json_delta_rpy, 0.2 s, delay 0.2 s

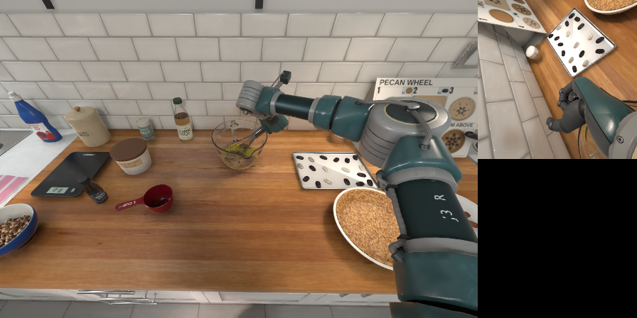R 739 -141 161, 90 -15 -40, -39 -66 -64, 5, tips 15 16 124, 19 34 74, 6 39 66, -9 32 64, -19 29 64. Base. Head 0 44. Camera 137 -2 520, 72 1 -70, 1 -100 0

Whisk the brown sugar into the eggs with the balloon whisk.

{"arm": {"position": {"x": 11.3, "y": 15.3, "z": 16.5}, "rotation": {"roll": -5.1, "pitch": -1.6, "yaw": 5.6}, "grip": 0.09, "index": {"index_x": -0.2, "index_y": 1.4, "index_z": -1.3}, "middle": {"middle_x": -0.6, "middle_y": 0.9, "middle_z": -1.7}, "ring": {"ring_x": -0.3, "ring_y": 2.0, "ring_z": -2.0}}}
